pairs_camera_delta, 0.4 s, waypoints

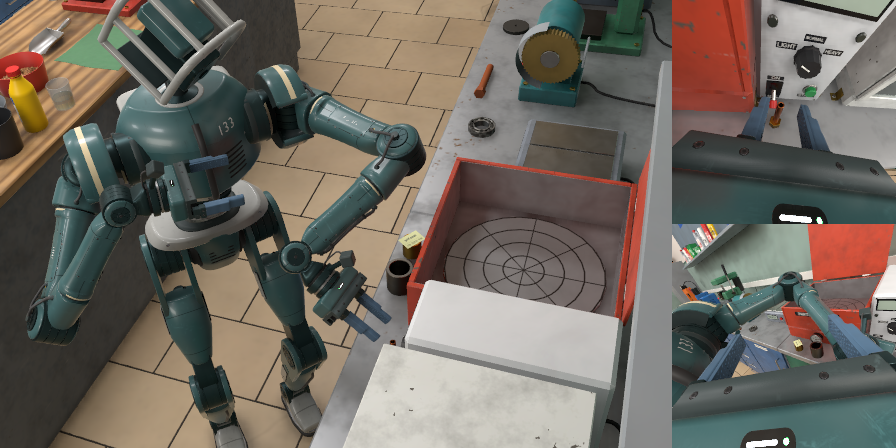R -201 -83 1427, 94 -24 25, 35 67 -66, 110. L 82 197 1453, 77 64 3, -49 62 -61, 38. Camera 1254, -8 -73 -68

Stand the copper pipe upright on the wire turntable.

R: position x=+0 y=+0 z=+0 | L: position x=+18 y=+26 z=+14 rotation rx=+0.0 ry=-0.1 rz=+0.1
